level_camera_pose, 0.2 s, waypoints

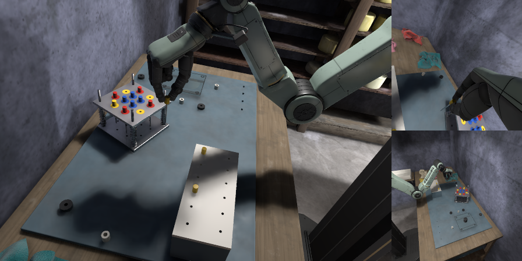R -29 359 532, -5 100 -4, -92 -7 -38, 0, tips 20 42 149, 22 68 151, 8 53 77, -13 51 68. Base. Camera 1493, 8 66 75, 99 -12 0
R493590383495600496408493462000t500500500i500500500m500500500r500500500 B500500500

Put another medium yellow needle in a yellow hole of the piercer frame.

R484591393493600496406492466000t502511496i502489496m500501500
